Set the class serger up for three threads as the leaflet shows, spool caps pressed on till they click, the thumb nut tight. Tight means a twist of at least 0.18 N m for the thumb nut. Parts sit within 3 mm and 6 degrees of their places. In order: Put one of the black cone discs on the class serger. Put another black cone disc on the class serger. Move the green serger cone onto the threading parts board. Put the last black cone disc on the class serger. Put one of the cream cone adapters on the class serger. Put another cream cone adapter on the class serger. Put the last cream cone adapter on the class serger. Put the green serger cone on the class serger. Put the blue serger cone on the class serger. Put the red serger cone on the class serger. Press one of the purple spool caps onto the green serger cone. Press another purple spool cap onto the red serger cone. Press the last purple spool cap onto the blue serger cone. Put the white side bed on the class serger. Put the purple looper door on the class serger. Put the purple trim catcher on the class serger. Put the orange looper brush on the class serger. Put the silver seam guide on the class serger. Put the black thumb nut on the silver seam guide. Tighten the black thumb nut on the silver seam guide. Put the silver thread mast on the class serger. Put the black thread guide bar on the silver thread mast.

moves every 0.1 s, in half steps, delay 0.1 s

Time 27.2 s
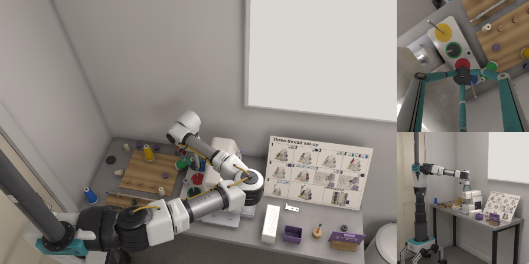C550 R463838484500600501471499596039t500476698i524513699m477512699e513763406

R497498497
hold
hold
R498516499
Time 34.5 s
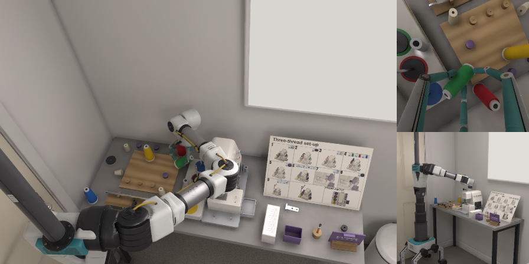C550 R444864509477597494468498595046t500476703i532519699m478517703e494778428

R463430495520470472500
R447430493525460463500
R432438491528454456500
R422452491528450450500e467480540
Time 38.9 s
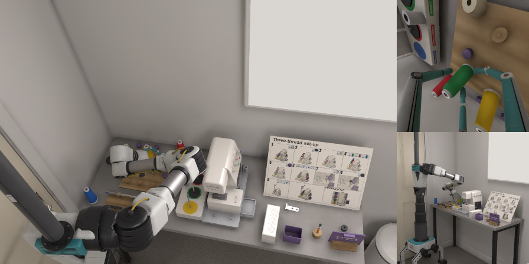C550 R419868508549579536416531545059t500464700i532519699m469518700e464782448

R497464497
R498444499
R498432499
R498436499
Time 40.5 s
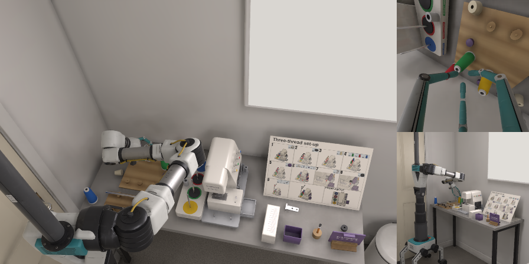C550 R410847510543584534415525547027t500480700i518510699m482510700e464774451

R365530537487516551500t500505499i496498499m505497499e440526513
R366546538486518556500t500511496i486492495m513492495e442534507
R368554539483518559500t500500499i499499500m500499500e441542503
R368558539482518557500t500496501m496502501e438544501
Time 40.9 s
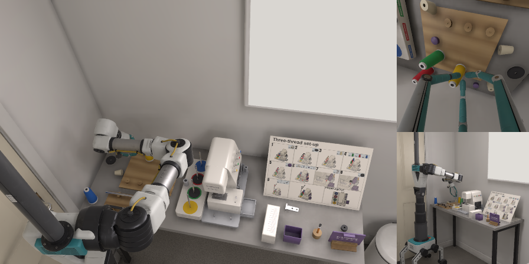C550 R387853516521595523416505554006t500490697i508505697m492504697e453778454

R368560539480518556500e429544499
R366558541481518552500
R370554539482516547500
R388548533485514537500
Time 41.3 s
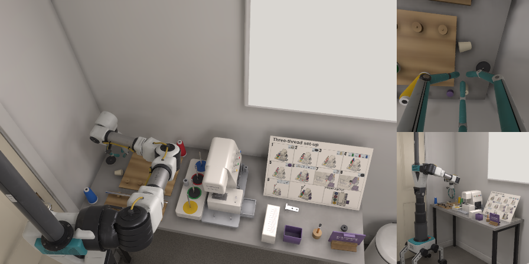C550 R363864522492599511423487563020t500484699i514508699m486508699e441784454

R410542525490510528500
R442538515493506518500
R468534508
R487522503
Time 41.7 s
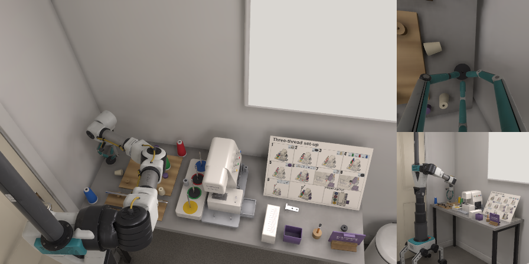C550 R348871526478597505429481568020t500484699i514508699m486508699e426788454

R496512499
hold
hold
hold
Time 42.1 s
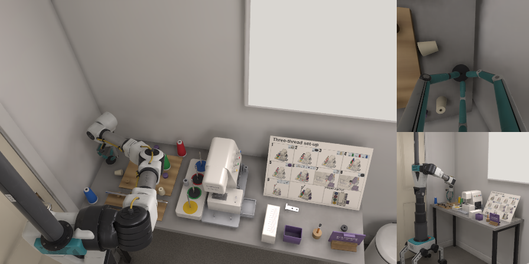C550 R347873526477597505430480568020t500484699i514508699m486508699e424790453

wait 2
R498500499
R498504499
R497510497
R500512497
R500514497
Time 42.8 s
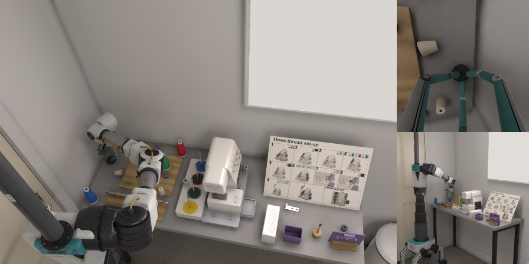C550 R347874526477597505430480568020t500484699i514508699m486508699e424790453

R500512497
R497512497
R497512497
R498498499
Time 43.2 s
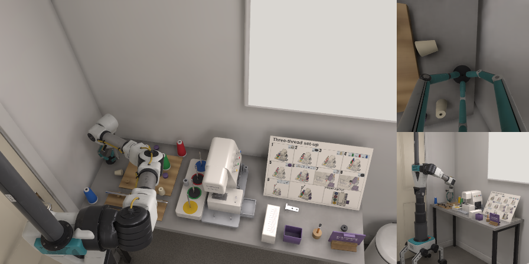C550 R347877526477597505430480568019t500484699i514508699m486508699e423791452

Rt500499501
R498496499
Rt500498501
Rt500498501
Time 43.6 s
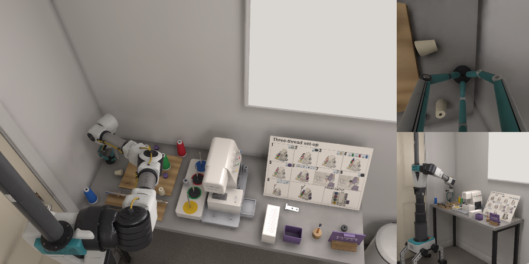C550 R347877526477597505430480568019t500485699i514508699m486508699e422791452

hold
R500498497t500498501
R509500489
R522500482
R533502475
R540502473
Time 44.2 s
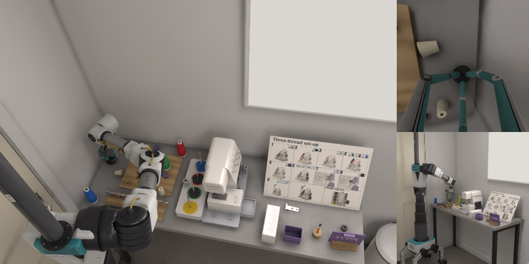C550 R348876525477597505430480568019t500484700i514508699m486508699e425791452

R538502472t500497500
R534502474
R524502480
R513502487
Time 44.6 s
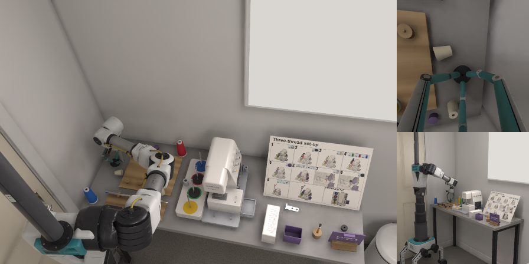C550 R355877521477597505430479568019t500484699i514508699m486508699e434794451

Rt500497501
R501502496
hold
hold
R500490497
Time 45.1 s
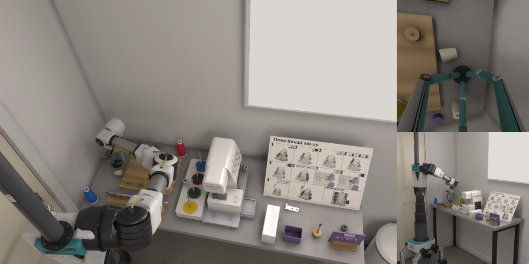C550 R357877520477597505430479568019t500484699i514508699m486508699e437794450

R500480497
R498480499t500497501
Rt500501500
R497492497
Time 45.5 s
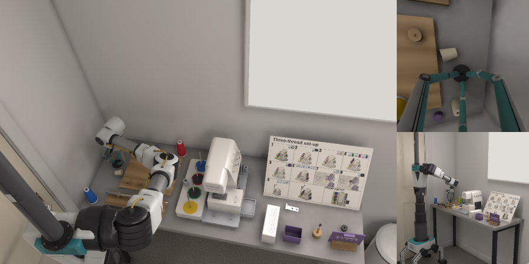C550 R357874520477597505430480568021t500481700i514508699m486508699e437794450

Rt500502499
hold
R498498499t500501500
hold
R498494499t500496500i503502500m497502500
R498474499t500491500i508505500m492505500
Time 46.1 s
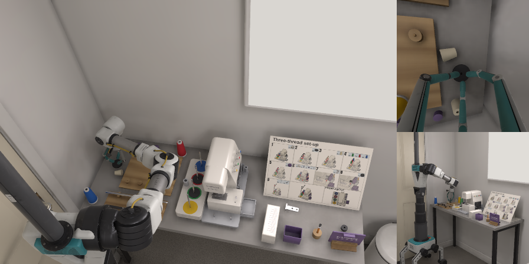C550 R357874520477597505430480568020t500484700i514508699m486508699e438793450

R498446499500498497500t500486500i512507500m488507500
R497408497501496493500t500484500i514508500m486508500
R497376497500492490500i511506500m490506500
R497354497499490486500e496420533
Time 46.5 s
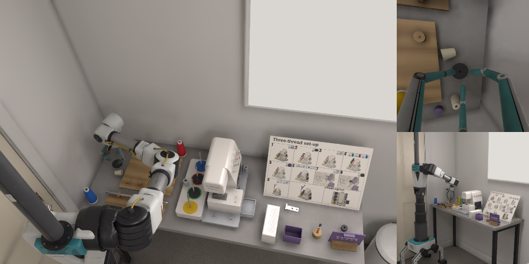C550 R357867520478597505429480568049t500468700i526515699m473515699e438791452

R498350496497490485500
R497370497497490485500
R495402496497490487500
R495462496499492489500
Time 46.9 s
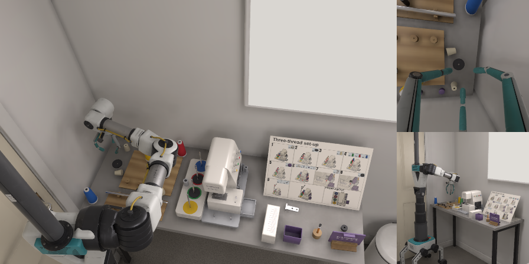C550 R357844520485599503424486564061t500463700i533518699m468518699e438778457

R497522497499492489500
R493584497497492487500
R488622498499490486500
R488640498499490486500
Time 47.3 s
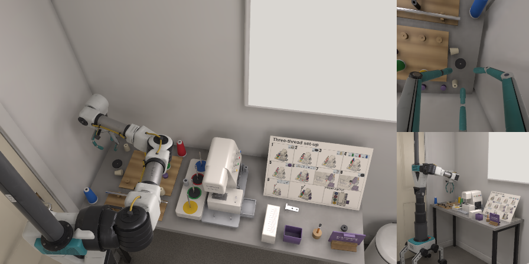C550 R357844519491600502420492560061t500463700i533518699m468518699e433776458

R491638498499490486500e439544484
R494614498e450536485
R497584497499496494500
R500548497
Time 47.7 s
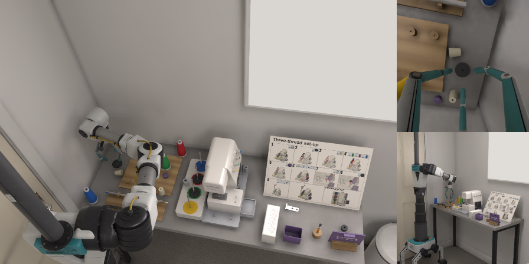C550 R356866519499600500417499556061t500463700i533518699m468518699e423784456

hold
hold
R498498499
hold
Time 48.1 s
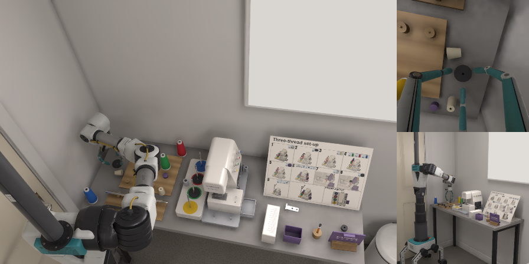C550 R356873519500600500416500555061t500463700i533518699m468518699e421786455

hold
R497510497
R496522499503500500500
R497530497
R497528497
R497520497
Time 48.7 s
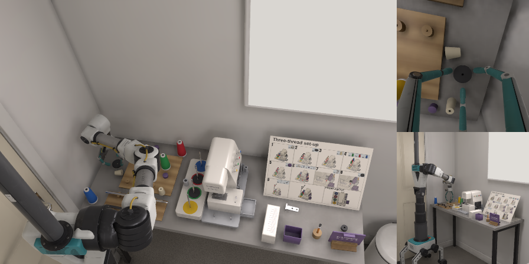C550 R356876519500600500417499555061t500463700i533518699m468518699e420787454

hold
hold
hold
R500498497
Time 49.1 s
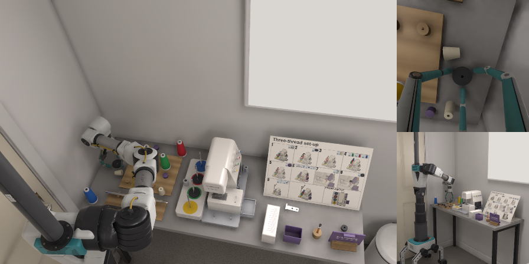C550 R356878519500600501416499555061t500463700i533518699m468518699e419788453

hold
Rt500505500i496498500m504498500
hold
Rt500505500i496498500m504498500
Rt500505500i496498500m504498500
Rt500505500i496498500m504498500
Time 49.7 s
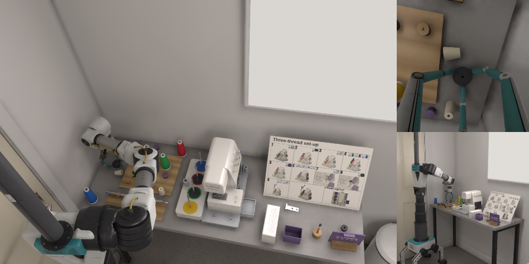C550 R356878519500600501416499555053t500468700i529517699m472516699e419788453

Rt500505500i496498500m504498500
Rt500501500i500499500m500499500
Rt500505498i493496498m506496498
Rt500507498i491494498m508495498
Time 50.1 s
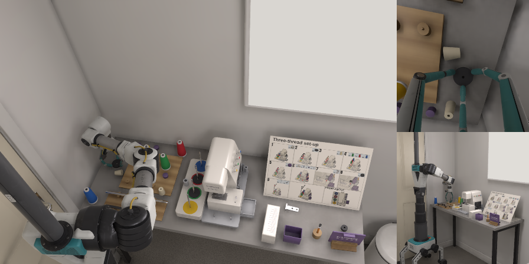C550 R356878519500600501416499555047t500471700i527516700m474515699e419788453

Rt500508498m509495498
Rt500506499i493496499m507496499
Rt500506499i492495498m509495498
Rt500507499i490494498m510495498
Rt500508498i489493497m511494497
Rt500510497i487493496m513493496
Rt500511497i486492496m514492496
R500498497i485491495m515491495
R503488497
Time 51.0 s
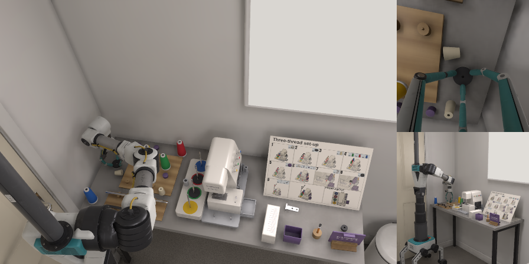C550 R356878519500600501416499555039t500475698i523513699m477513699e419788453

R507474495
R527458489500504500500
R551446482500508500500
R584436473498514499500e611484503
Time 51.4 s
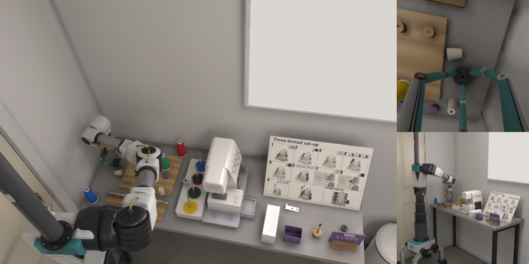C550 R358874518500600501417499556039t500475698i523513699m477513699e422788454

R606426465498518499500e632478496
R622420460498522499500
R630418461500524500500
R633418463500526500500
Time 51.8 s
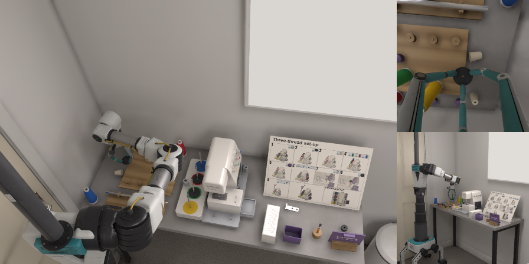C550 R376862513500600501423499564039t500475698i523513699m477513699e443785454

R634420465498528499500
R636422469498530499500
R638424473497532500500
R640426477497532500500e610462450
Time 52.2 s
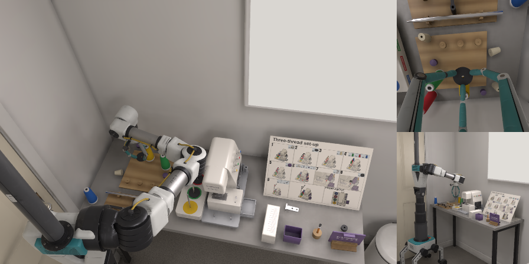C550 R398849508500600502435499576039t500475698i523513699m477513699e465781448

R641430478498530499500e605456446
R644434481498530499500
R645438483498530499500
R648444486498530499500
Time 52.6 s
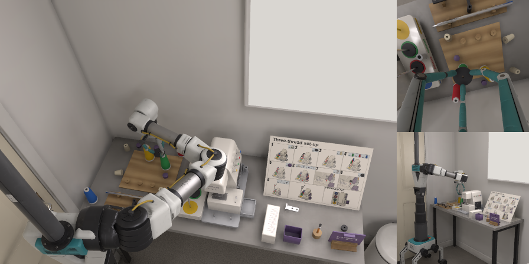C550 R422838505500600502449498586039t500475698i523513699m477513699e484775439

R649450487498528499500
R651460489500526500500
R651470489500522500500
R638490491500518500500
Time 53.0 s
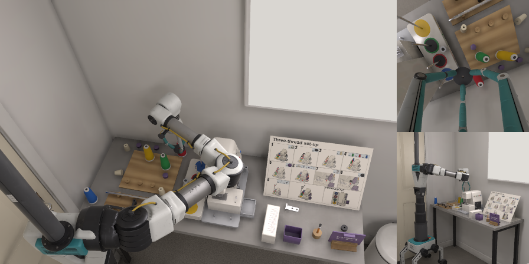C550 R447831503500600501463499593039t500475698i523513699m477513699e497770428

R617510492500514497500
R579528495
R542536496e514500480
R515530497e506502489
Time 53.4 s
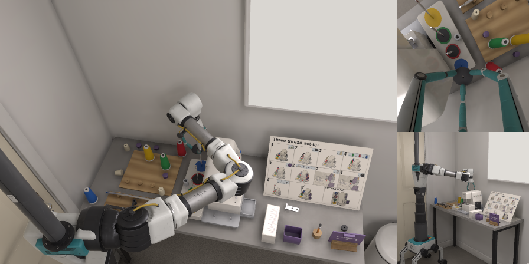C550 R466833502500600501470499596039t500475698i523513699m477513699e504768419

hold
hold
R497498497500502500500
hold
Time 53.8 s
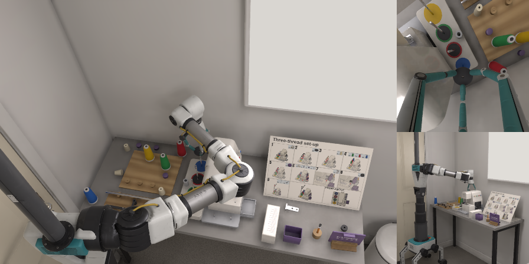C550 R467836502501600501471499596039t500475698i523513699m477513699e505768418

hold
hold
R498500499
R497504497502500501500
R497510497
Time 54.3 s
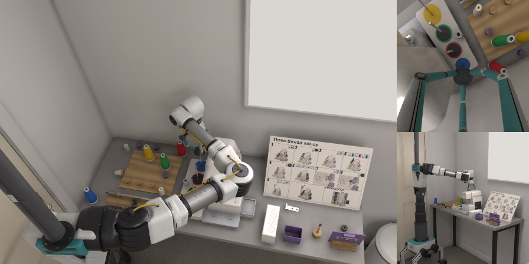C550 R467836502501600501471499596039t500475698i523513699m477513699e505768418

R497512497
R497510497
hold
hold
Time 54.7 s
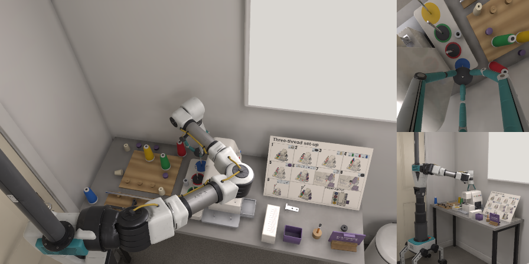C550 R467838502500600502471499596039t500475698i523513699m477513699e505769417

hold
R497516497
R498536499
R498564499
R498582499
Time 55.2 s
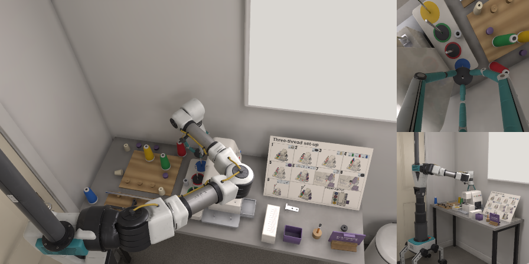C550 R467841502500600502471499596039t500475698i523513699m477513699e505770417

R498594496
R498596496
R497582497
R497566497
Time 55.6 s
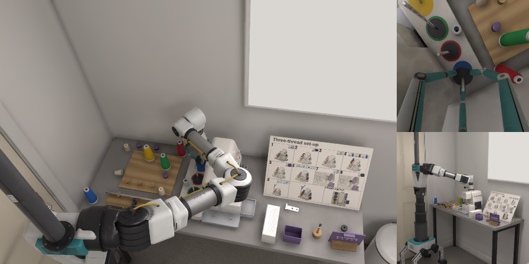C550 R467856502500600501471499596039t500475698i523513699m477513699e503776417

R497548497
R497534497
R497520497
hold
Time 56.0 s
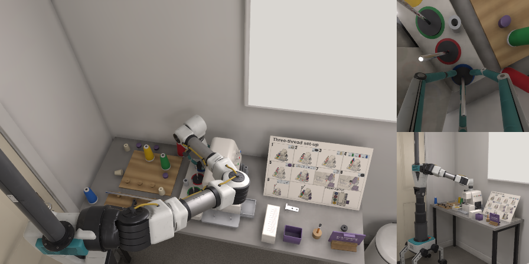C550 R467866502500600501471499596039t500475698i523513699m477513699e502780417

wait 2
R498496499
Rt500506498i490494497m510495497
Rt500496501i501500500m499501500
Rt500489501i507504501m492505501
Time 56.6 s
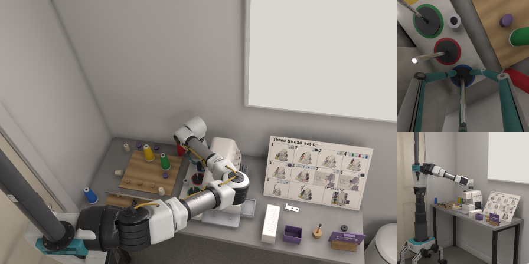C550 R467867502500600502471499596039t500475698i523513699m477513699e502780417

Rt500488501i509505501m491506501
Rt500491501
Rt500498500i503502500
hold
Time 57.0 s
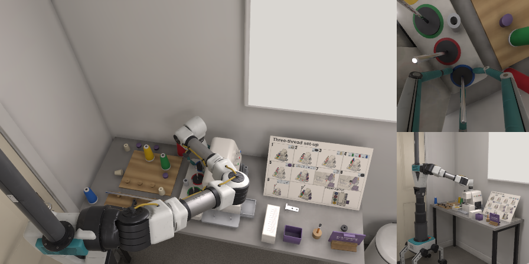C550 R467867502500600502471498596061t500463700i532518700m469518700e502780417

R497484497t500505500i495498500m504497500
R497464497
R498434499t500505500i495497500m504497500e511472499
R498406499t500505500i496497500m504498500e516460500
R498386499500498500500t500504499i496497499m505498499
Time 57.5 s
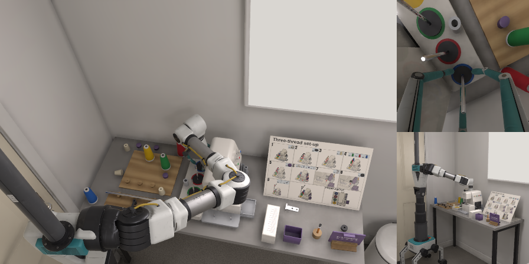C550 R467862502500600502471498596051t500468700i527516700m472516700e503778416

R497374497500496500500t500508498i490494497m511494497
R488372493500492500500t500502500i498499500m502499500
R473378486498488499500t500499501i502502501m497501501
R451406475498482499500
